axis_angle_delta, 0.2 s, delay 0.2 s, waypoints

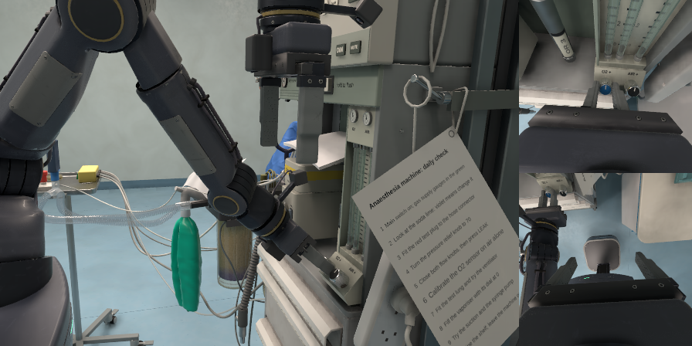R 439 -78 300, 0 0 -100, 0 -100 0, 110. L 589 109 54, 75 0 -66, 0 -100 -1, 24. Camera 283 -490 360, 29 93 -21, 96 -29 2

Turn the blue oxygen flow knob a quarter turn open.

right position: 0.0 0.0 0.0; rotation: -0.38 -0.92 0.09 0.1
left position: 0.0 0.1 0.1; rotation: 0.75 0.01 -0.66 19.4; gripper: 0.0
